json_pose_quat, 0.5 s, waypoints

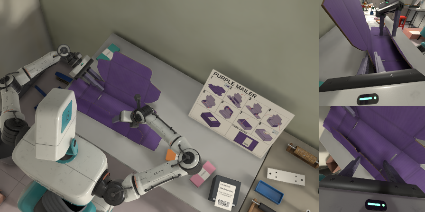R 393 -63 33, 1 42 -91, 52 -78 -35, 89. L 498 124 40, -6 -89 -45, -99 -1 16, 19. Base. Camera -180 -405 1686, 40 13 -91, 48 -87 9
{"right": {"position": [0.393, -0.063, 0.033], "rotation": [0.206, -0.941, -0.261, -0.064], "gripper": 0.089}, "left": {"position": [0.498, 0.124, 0.040], "rotation": [0.414, 0.636, -0.567, 0.319], "gripper": 0.019}, "base": [0.000, 0.000, 0.000]}

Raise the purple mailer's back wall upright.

{"right": {"position": [0.394, -0.064, 0.016], "rotation": [0.217, -0.940, -0.259, -0.058], "gripper": 0.090}, "left": {"position": [0.498, 0.084, 0.035], "rotation": [0.421, 0.639, -0.562, 0.313]}}
